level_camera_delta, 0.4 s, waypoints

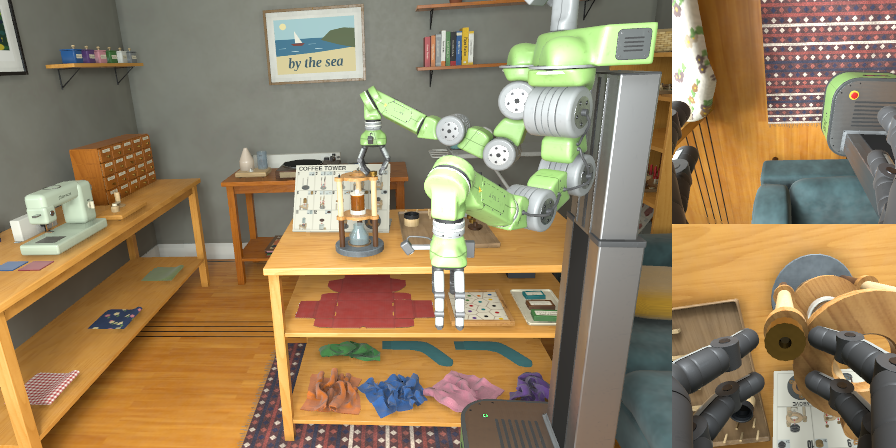R 120 373 1776, -1 100 0, -98 0 18, 34, tips 18 -25 147, 18 25 147, -18 24 146, -18 -23 146. L 197 466 892, -1 100 0, 14 0 99, 126, tips 18 74 147, 18 -74 147, -18 -74 147, -18 74 147. Base. Camera 685, -2 31 95, 100 5 0

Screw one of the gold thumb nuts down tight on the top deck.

R484500495500391501499t500500500i500500500m500501500r500499500 L500500500
